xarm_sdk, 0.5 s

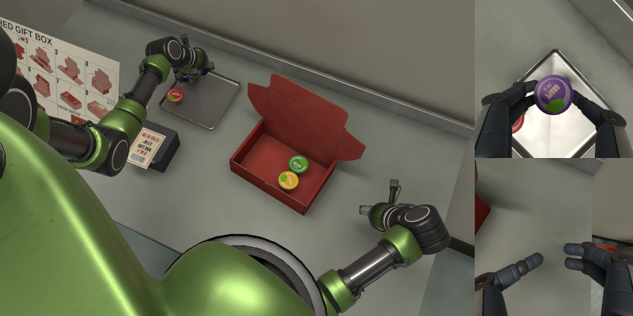R 575 -302 122, 57 0 -82, 41 -87 29, 28, tips 0 -23 129, 12 22 130, -12 22 130. L 629 403 58, 21 27 -94, 79 -61 0, 42, tips 0 30 145, 12 -30 146, -12 -28 146. Base. Camera 59 -251 1147, 34 30 -89, 62 -79 -2
right.set_servo_cartesian([575.1, -301.8, 122.0, 160.8, -29.7, 35.2])
right.set_gripper_position(188)
right.move_thumb(0.0, -23.3, 129.2)
right.move_index(11.5, 21.6, 130.1)
right.move_middle(-11.5, 21.8, 130.2)
left.set_servo_cartesian([629.3, 403.2, 58.1, 179.8, -20.1, 52.3])
left.set_gripper_position(282)
left.move_thumb(0.0, 29.8, 145.0)
left.move_index(11.5, -30.3, 146.5)
left.move_middle(-11.5, -27.9, 146.1)
base.move(0.0, 0.0, 0.0)

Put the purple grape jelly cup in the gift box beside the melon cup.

right.set_servo_cartesian([574.6, -302.0, 122.2, 160.8, -29.8, 35.2])
right.set_gripper_position(187)
right.move_thumb(0.0, -23.5, 128.5)
right.move_index(11.5, 21.9, 130.2)
right.move_middle(-11.5, 22.0, 130.3)
left.set_servo_cartesian([592.5, 302.0, 120.2, 179.6, -22.7, 42.0])
left.set_gripper_position(180)
left.move_thumb(0.0, 21.9, 143.5)
left.move_index(11.5, -23.0, 145.0)
left.move_middle(-11.5, -22.3, 145.1)
base.move(-0.1, 0.0, 0.0)
